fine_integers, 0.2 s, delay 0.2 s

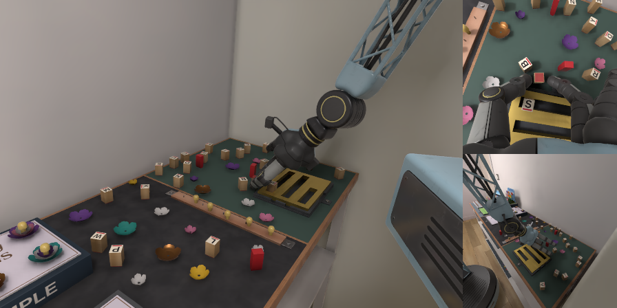R 644 342 35, 28 55 -78, 94 -32 11, 30, tips 0 -28 176, 30 125 157, 0 25 178, -30 125 157. Base. Camera -102 374 394, 93 6 -37, 9 -99 6
64399,34152,3523,-21793,-16273,-8496,2983,0,-2786,17563,3034,12459,15705,0,2527,17798,-3034,12467,15707,0,0,0

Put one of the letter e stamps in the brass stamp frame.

64316,34159,3435,-21806,-16278,-8486,2020,0,-2135,17563,3034,12484,15682,0,2027,17798,-3034,12469,15722,-6,0,2
